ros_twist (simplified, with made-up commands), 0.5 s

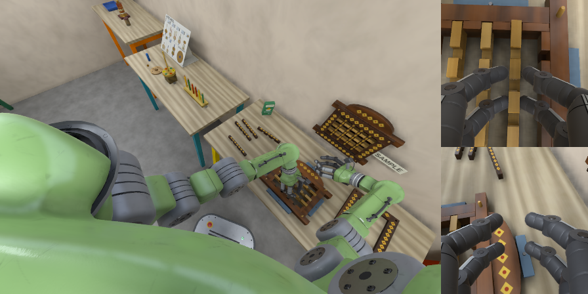R 569 -330 103, 53 62 -58, 76 -65 0, 23, tips 18 -19 147, 18 19 147, -18 19 147, -18 -20 146. L 406 -244 39, -26 -46 -85, -87 50 -1, 13, tips 18 15 147, 18 -14 146, -18 -12 146, -18 12 145. Base. Camera 95 20 835, 46 17 -87, 35 -94 0

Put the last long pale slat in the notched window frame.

right_twist: {linear: {x: 0.000, y: 0.000, z: 0.000}, angular: {x: 0.00, y: 0.00, z: 0.00}}
right_gripper: {position: 0.023}
right_thumb: {thumb_x: 0.000, thumb_y: 0.000, thumb_z: 0.000}
right_index: {index_x: 0.000, index_y: 0.000, index_z: 0.000}
right_middle: {middle_x: 0.000, middle_y: 0.000, middle_z: 0.000}
right_ring: {ring_x: 0.000, ring_y: 0.000, ring_z: 0.000}
left_twist: {linear: {x: 0.000, y: 0.001, z: -0.008}, angular: {x: 0.00, y: 0.00, z: 0.00}}
left_gripper: {position: 0.013}
left_thumb: {thumb_x: 0.000, thumb_y: 0.000, thumb_z: 0.000}
left_index: {index_x: 0.000, index_y: 0.000, index_z: 0.000}
left_middle: {middle_x: 0.000, middle_y: -0.008, middle_z: 0.004}
left_ring: {ring_x: 0.000, ring_y: 0.008, ring_z: 0.004}
cmd_vel: {linear: {x: 0.000, y: 0.000}, angular: {z: 0.000}}
